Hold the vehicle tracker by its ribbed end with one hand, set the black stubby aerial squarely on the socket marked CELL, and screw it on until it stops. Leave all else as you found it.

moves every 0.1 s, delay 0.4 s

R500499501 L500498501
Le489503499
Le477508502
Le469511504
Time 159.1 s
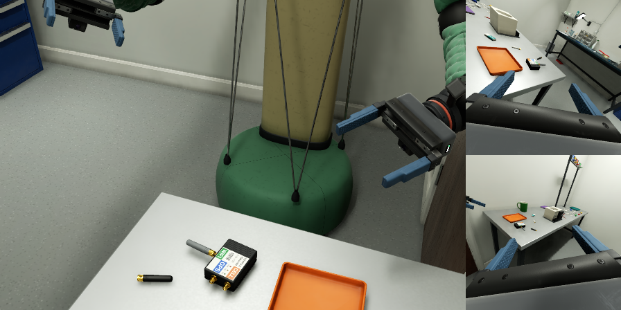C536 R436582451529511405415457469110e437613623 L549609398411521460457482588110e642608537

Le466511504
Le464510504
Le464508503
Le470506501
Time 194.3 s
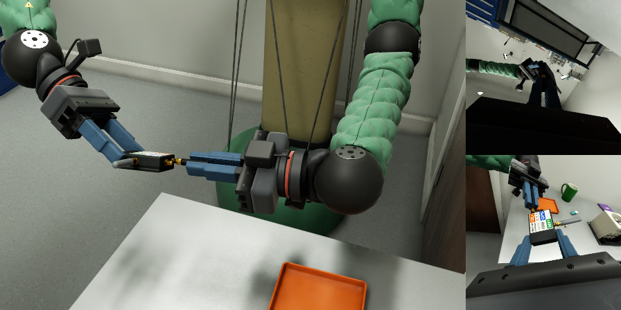C536 R464604387571545446470450418049e394527530 L485604385405509529472511405008e584603488

L501498502448505516500
L501498501447505516510
L501498501462504511509e497491492
L501498501482502506500
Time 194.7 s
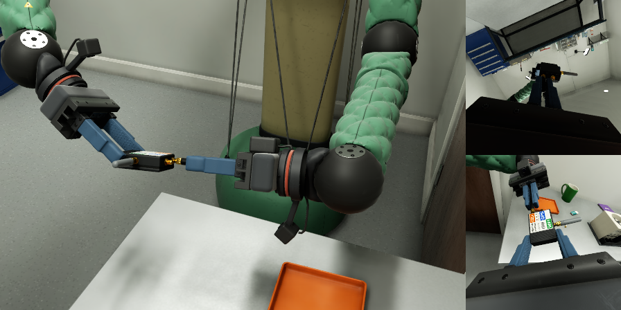C536 R464604387572545447471450418049e394527530 L485604385405510528472436428008e583603488

L501498501496501502500
L501499502500500500500
L501498501515499495500
L501498501536497489500
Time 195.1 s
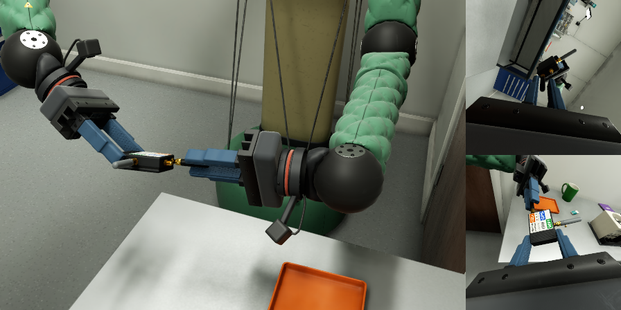C536 R464604387571546447471450418049e394527530 L485603385405510528484403481018e583604488

L501497501550495486500
L501498501553494484500
L500499501553494484500
L500498501552495485500
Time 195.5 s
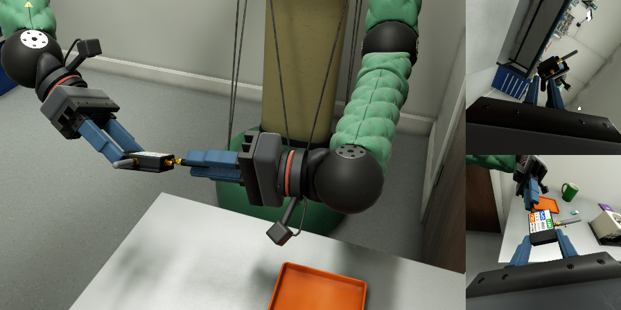C536 R464604387571546447471450418049e394527530 L485603385405510529481407468017e583604488

L501499502554495485500
L501498501554495484500e499490491
L501498501553495484500
L501498500553495484500
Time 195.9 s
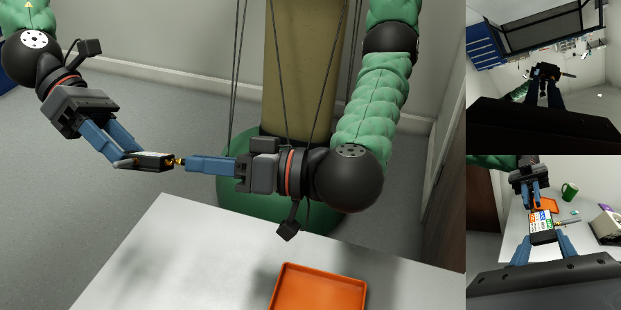C536 R464604387571546447471450418049e394527530 L485603385405510528470460413017e584604488

L501498501553494484500
L500498501553494484500
L500498501552495485500
L500498501553495485500
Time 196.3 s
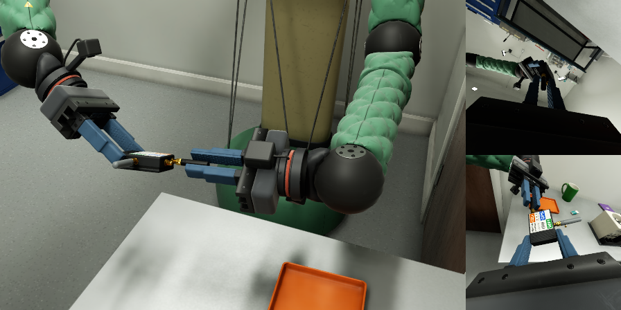C536 R464604387571546447471450418049e394527530 L485603385405510529477539411017e585603487

L501498501553495485500e499491492
L501498502553494484500
L501498501553494484500
L501498501553495485500
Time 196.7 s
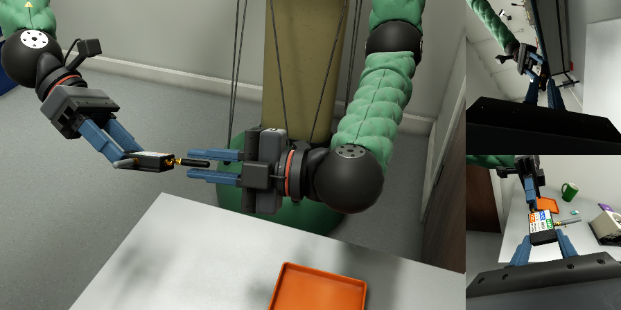C536 R464604387571546447471450418049e394527530 L485603385405510529498593463017e585603487

L501499501553495485500
L501498501554495484500
L501498501553495484500
L501498501553494485500
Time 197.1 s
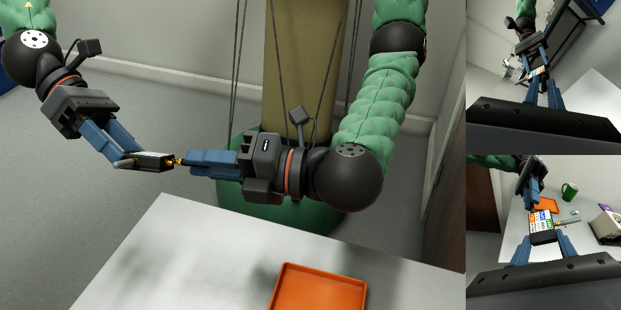C536 R464604387571546447471450418049e394527530 L485603385405510528521590538017e587603487

L501498501553494484500e499491492
L501498501553495484500
L501497500553495484500
L500499501553494485500
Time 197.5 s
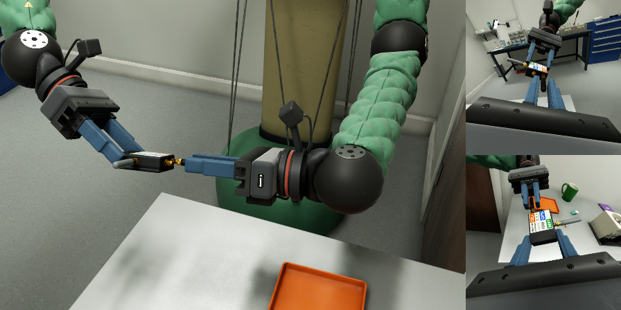C536 R464604387571546447471450418049e394527530 L485603385405510529531532590017e587602486

L500498501545495487500
L501499502526497492500
hold
L501498501
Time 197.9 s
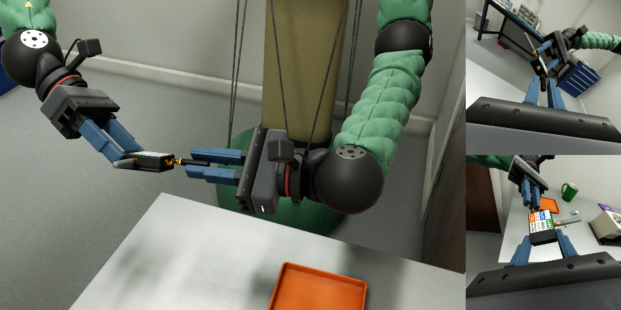C536 R464604387571546447471450418049e394527530 L485603385405510529522455586017e589602485

hold
hold
L500499501500500500483
hold
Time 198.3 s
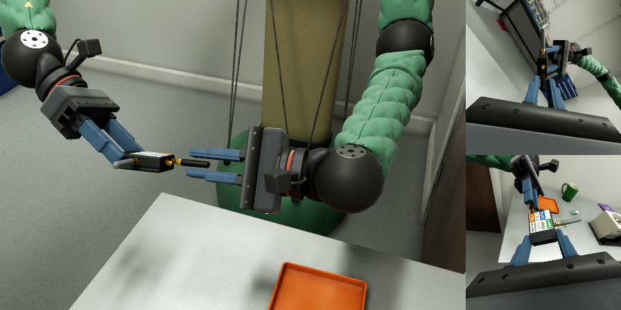C536 R464604387571546447471450418049e394527530 L485604385405510528513427568017e590602486

hold
hold
L501498501498500501500
L501498501482502505500
L501498501462504511500
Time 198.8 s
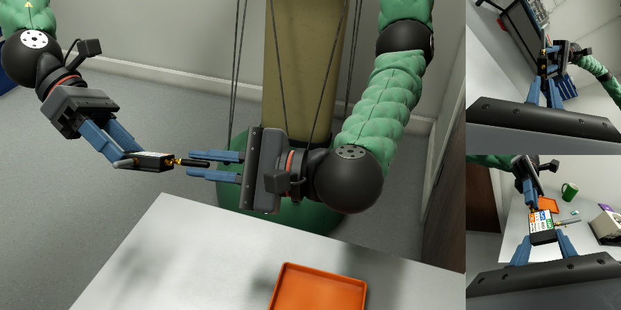C536 R464604387571546447471450418049e394527530 L485604385405510528513428568009e590602485

L501498501451505515500
L500498502447506516500
L500497501446506516500e492492493
L501498501446506516500
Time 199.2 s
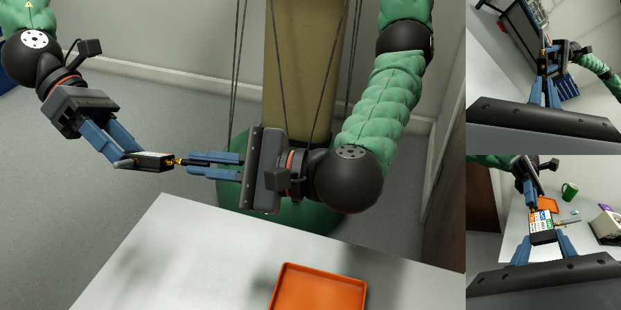C536 R464604387571546447471450418049e394527530 L485604385405510528515435574008e590602486

L501498501447506516500
L501498501448506516500
L501498501447506516500
L501498501447506516500
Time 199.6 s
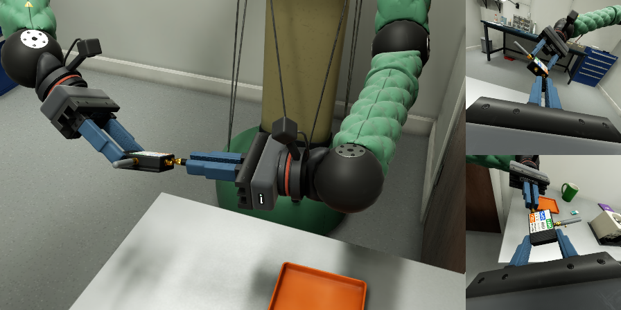C536 R464604387571546447471450418049e394527530 L485603385405510528530516594008e589602486

L501498502447506516500
L501498502447506516500
L501498501446506516500
L501498501447506516500
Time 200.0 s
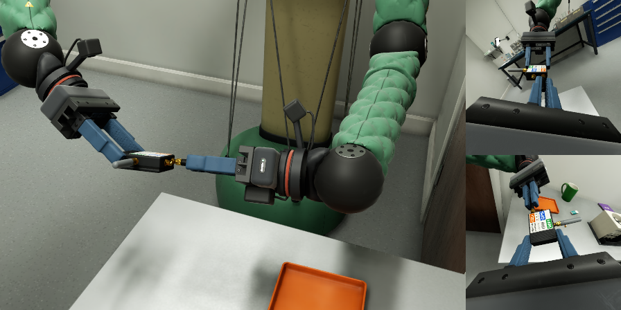C536 R464604387571546446470450418049e394527530 L485604385405510528524582553008e587603487

L501498501448506516500e494490492
L501498501447506516500
L501498501446506516500
L501498502447506515500
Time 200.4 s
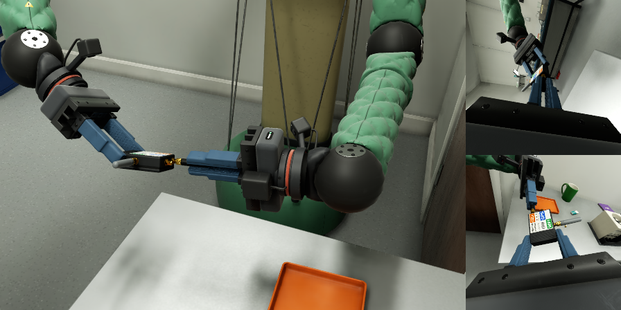C536 R464604387571546447470450418049e394527530 L485603385404510528507599488008e586603488

L501498502446506516500
L501498501447506516500
L501498501447506516500
L501498501447505515500
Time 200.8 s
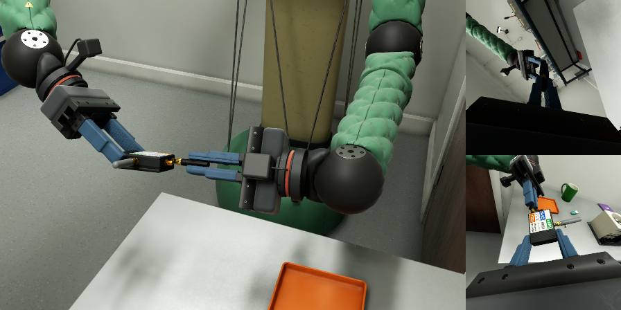C536 R464604387571546446470450418049e394527530 L485604385405509528484563424008e585603488

L501498501447505515500
L501498501446506516500
L501498501447506516500
L501498501447505516500e496491492
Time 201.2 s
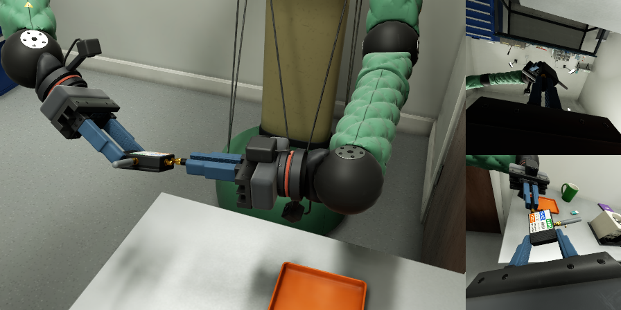C536 R464604387571546447471450418049e394527530 L485604385405509529470486405008e584603488

L501498501457504513510
L502498501476503507509
L501498501493501502500
hold
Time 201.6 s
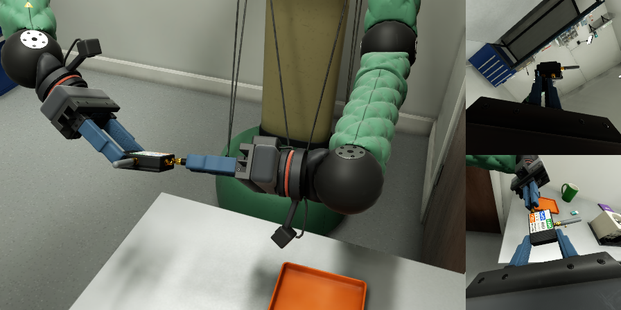C536 R464604387571546447471450418049e394527530 L485604385405509529477415453008e583604488

hold
L501498502
L501498502509499497500
L501498501529497491500
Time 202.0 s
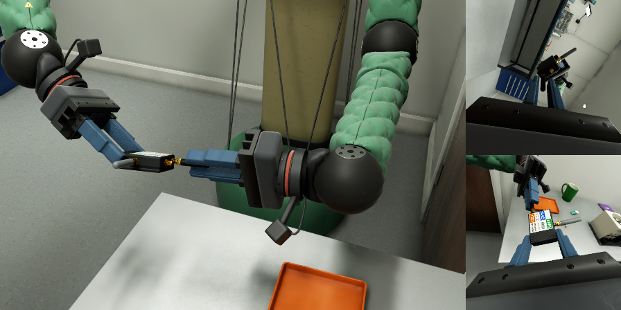C536 R464604387571546447471450418049e394527530 L485603385405510529485403482017e583603488

L501498501546495487500
L501498501553495485500
L501499501554495484500
L500498501554495484500
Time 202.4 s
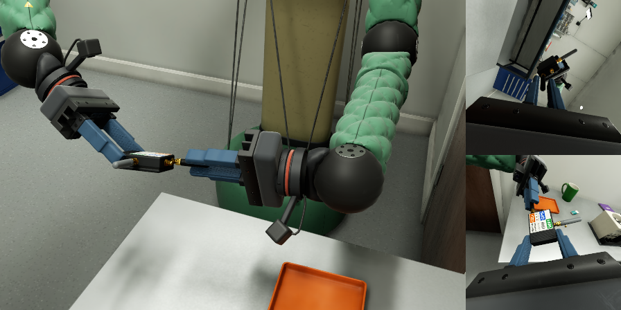C536 R464604387571546447471450418049e394527530 L485603385405510529480408465017e583603488

L500498501554494484500
L501498501554494484500e499492491
L501498501553495484500
L502498501554495484500
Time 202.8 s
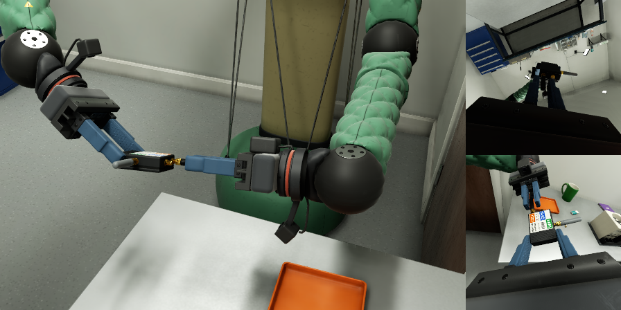C536 R464604387571546447471450418049e394527530 L485603385405510529470455416017e583603488

L500498501552495485500
L500499501553494485500
L500498501553494485500
L501498501553495484500
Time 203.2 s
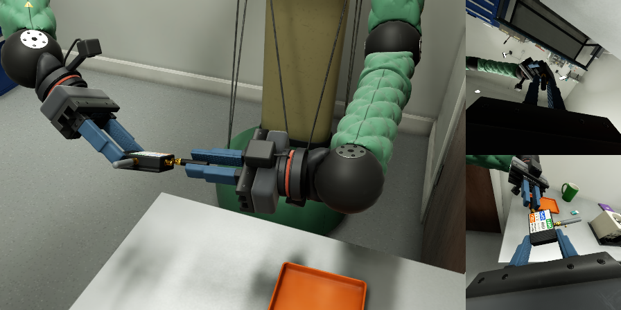C536 R464604387571546447471450418049e394527530 L485603385405510529476533409017e585603488

L501498501554495484500
L501498501553495485500e499490491
L501498501552495485500
L501498501552495484500
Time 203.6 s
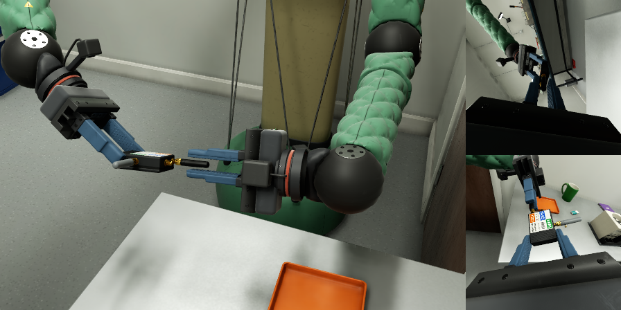C536 R464604387571546447471450418049e394527530 L485603385405509528497591458017e585603488

L501498501553495484500
L501498501553494485500
L501498501553494485500
L500499502554495484500
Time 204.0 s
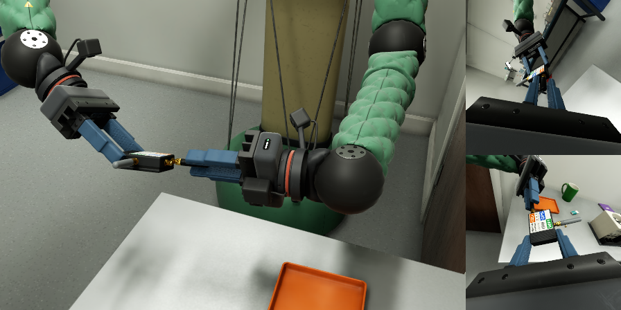C536 R464604387571546447471450418049e394527530 L485603385405510529522589541017e587602487

L501498501553495484500
L501498501553494484500e499491491
L501498501553494484500
L501498501553495485500
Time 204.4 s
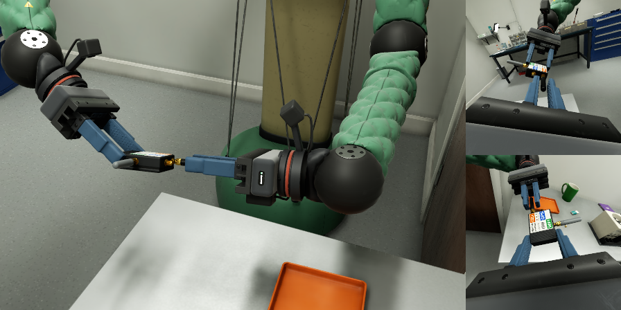C536 R464604387571546447471450418049e394527530 L485603385405509529530538587017e587603487

L500498501549495486500
L500498501533497490500
hold
L501498501
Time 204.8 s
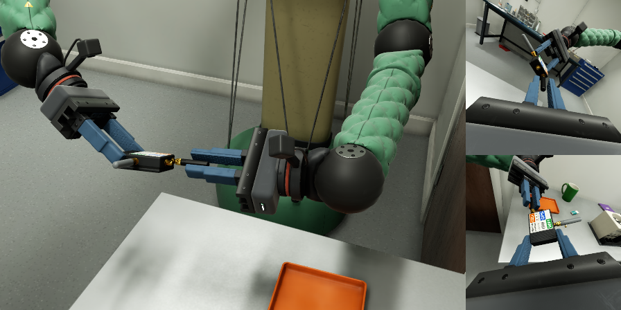C536 R464604387571546447471450418049e394527530 L485603385405510529523460589017e589602486

hold
L501498501500499500483
hold
hold
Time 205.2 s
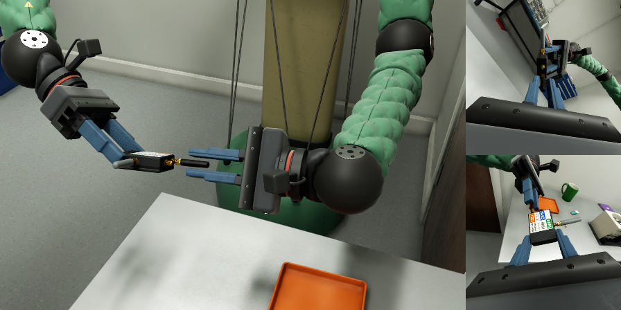C536 R464604387571546447471450418049e394527530 L485603385405510529513428568017e590601485

hold
hold
hold
L501498501496501501500
L501498501478503507500
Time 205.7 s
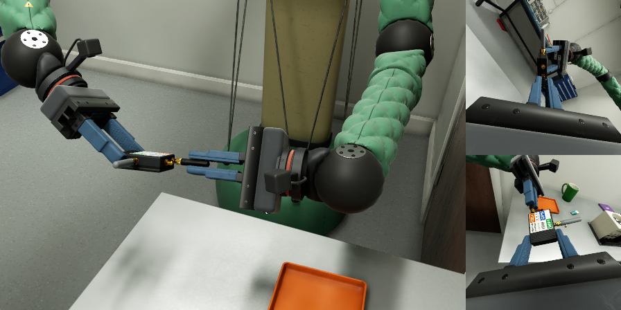C536 R464604387571546447471450418049e394527530 L485603385405510528513427568009e590602486

L501498501459504512500
L500498502449505515500
L500498501448506516500
L500498501447506516500e491492493
L501498501446506516500
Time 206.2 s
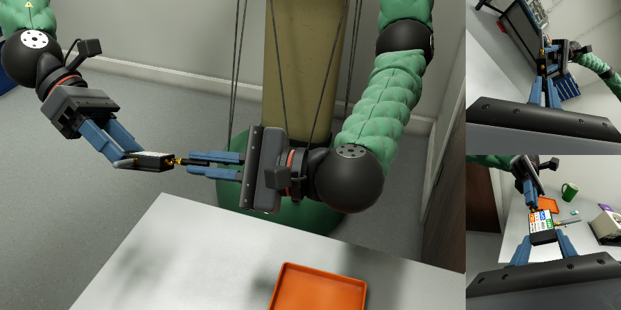C536 R464604387571546447471450418049e394527530 L485603385405510529518444581008e589602486

L501498501447506516500
L501498501446506516500
L501498501448506516500
L501498501447506516500
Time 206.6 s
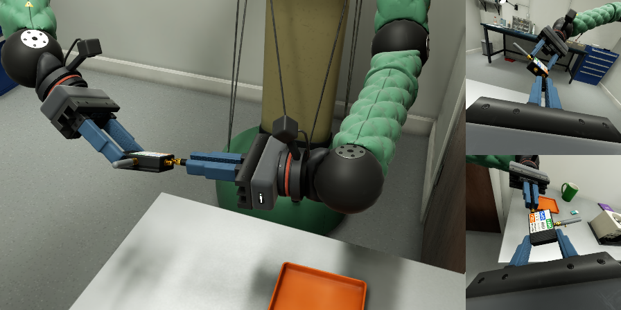C536 R464604387571546447471450418049e394527530 L485603385405510528529510595008e588602486

L501498501448506516500
L501498502448506516500
L501498501446506516500
L500498501446506516500
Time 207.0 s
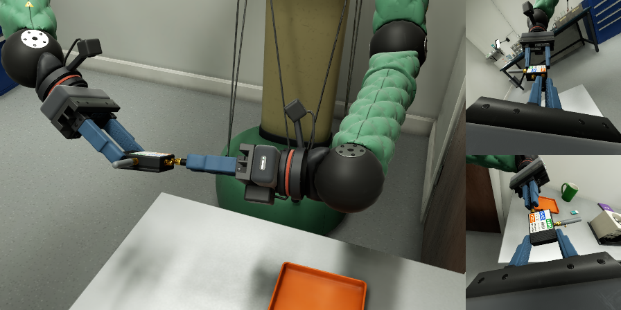C536 R464604387571546446471450418049e394527530 L485603385405510528525578557008e587603487

L500498501447506516500e494491492
L501498502446506516500
L501498501447506516500
L501498501447506516500
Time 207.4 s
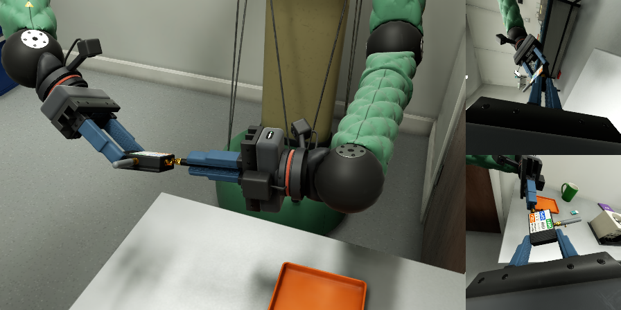C536 R464604387571546446470450418049e394527530 L485603385405510528503597476008e585603488

L501498501448506516500
L501498501447505516500
L501498501446505516500
L501498501447506516500
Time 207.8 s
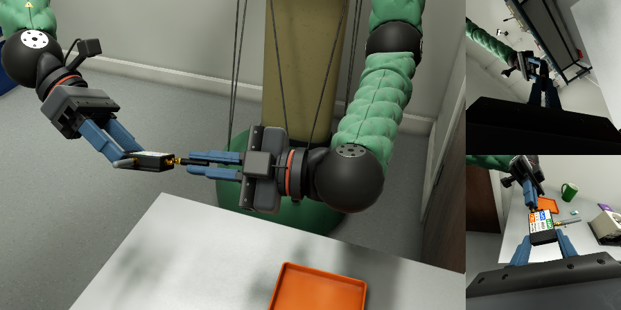C536 R464604387571546447470450418049e394527530 L485603385405510528482559421008e585603488

L501498501447506516500
L501498501446505516500
L501498502446505516500e496492493
L501497501446506516510
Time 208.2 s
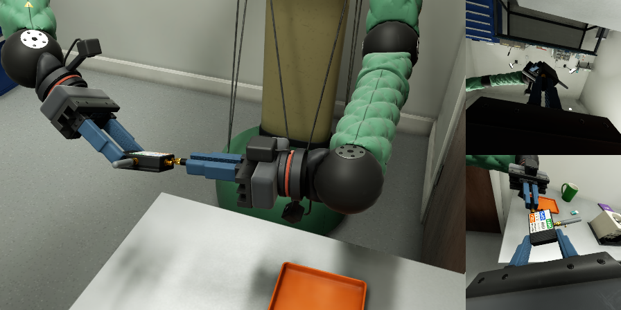C536 R464604387571546447471450418049e394527530 L485604385405509528471484406008e584604488

L501498501459505512509
L501498501482502506500
hold
L501498501500500500500
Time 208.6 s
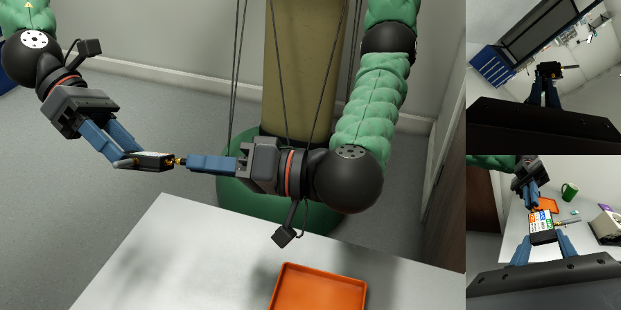C536 R464604387571546447471450418049e394527530 L485604385405510528476418447008e583604488

L501498502514499496500
L501498502535496490500
L500499501550495485500
L500499501556495483500
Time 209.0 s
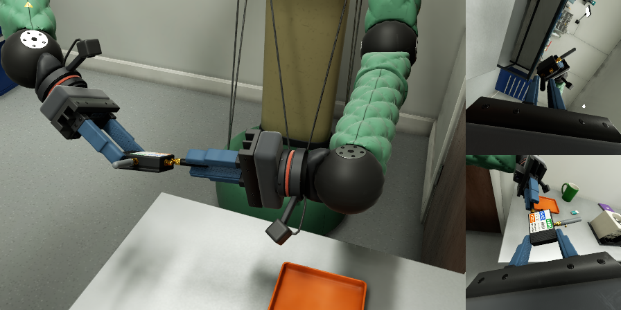C536 R464604387571546447471450418049e394527530 L485603385405509529485403481017e583603488

L501498501555495484500
L501498501555494484500
L501498501556494483500e499492491
L501498501556495483500
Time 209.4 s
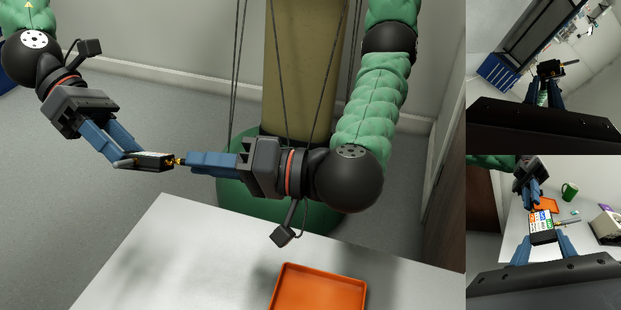C536 R464604387571546447471450418049e394527530 L485603385405510529473428435017e583603488

L501498501556494484500
L501498501554494484500
L501498501556494483500
L501498500556495484500
